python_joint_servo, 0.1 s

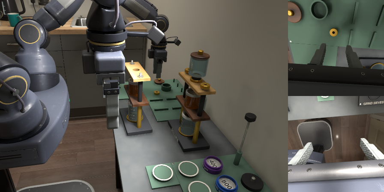R joints -46 -13 -48 118 -31 73 9, 303 -321 272, 0 0 -100, 0 -100 0, 110. L joints 3 48 7 78 -30 59 19, 563 200 117, -1 0 -100, -1 -100 0, 45. Torso joints 530. Base. Camera 276 -710 503, 22 86 -47, 97 -22 4
right.servo_j([-0.806, -0.233, -0.833, 2.060, -0.548, 1.281, 0.157])
right.gripper.move(0.110)
left.servo_j([0.045, 0.839, 0.129, 1.368, -0.527, 1.026, 0.326])
left.gripper.move(0.045)
torso.move(0.530)
base.move(0.000, 0.000, 0.000)

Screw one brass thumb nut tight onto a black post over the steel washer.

left.servo_j([0.074, 0.926, 0.106, 1.338, -0.544, 0.950, 0.312])
